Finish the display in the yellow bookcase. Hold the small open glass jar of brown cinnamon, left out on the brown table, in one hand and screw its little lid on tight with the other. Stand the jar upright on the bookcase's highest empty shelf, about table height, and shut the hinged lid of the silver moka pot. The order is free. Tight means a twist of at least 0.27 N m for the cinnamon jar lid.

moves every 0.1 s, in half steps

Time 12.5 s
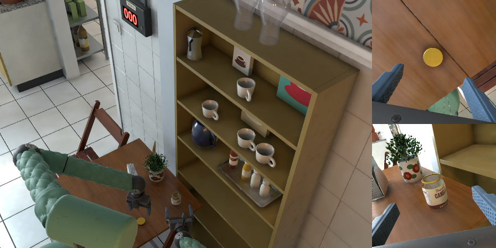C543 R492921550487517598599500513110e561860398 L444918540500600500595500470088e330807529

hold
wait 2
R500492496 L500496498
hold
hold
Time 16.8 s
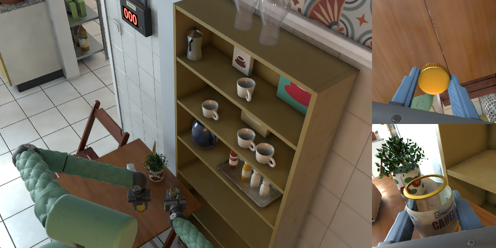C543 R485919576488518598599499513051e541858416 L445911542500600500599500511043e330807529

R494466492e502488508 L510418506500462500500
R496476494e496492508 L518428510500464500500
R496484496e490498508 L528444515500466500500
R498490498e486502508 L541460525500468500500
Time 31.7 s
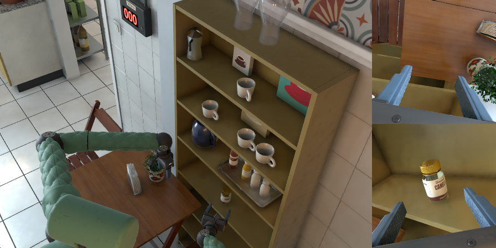C543 R546909542536517592593501464088e575857382 L475875570500600500443500582065e352802543

hold
hold
hold
hold
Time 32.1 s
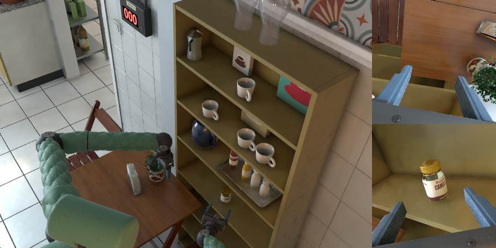C543 R546909542536517592593501464088e575857382 L475875570500600500443500582065e352802543

hold
hold
hold
hold
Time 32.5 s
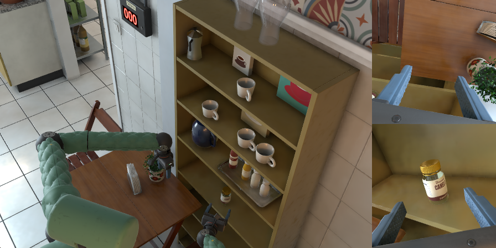C543 R546909542536517592593501464088e575857382 L475875570500600500443500582065e352802543

done
